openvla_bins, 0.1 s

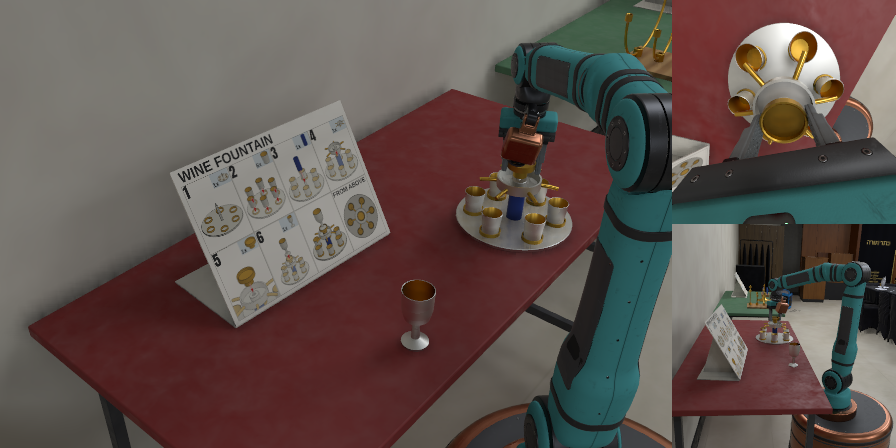R 389 -122 1542, 1 83 56, 98 12 -19, 57. Camera 899, -1 -83 -56

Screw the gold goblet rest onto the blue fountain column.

128 128 128 128 128 128 102
